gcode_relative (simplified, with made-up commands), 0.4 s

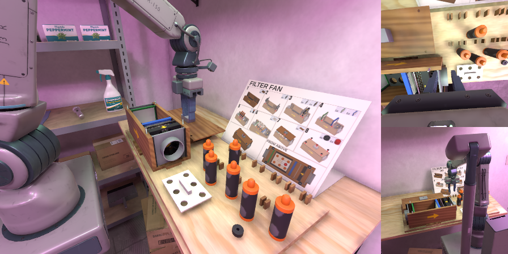R 487 16 206, 0 0 -100, -3 -100 0, 32. Base. Camera 210 -458 416, 46 78 -42, 85 -53 -4

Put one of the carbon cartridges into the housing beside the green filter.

G91 G1 X22.1 Y-64.2 Z-18.3
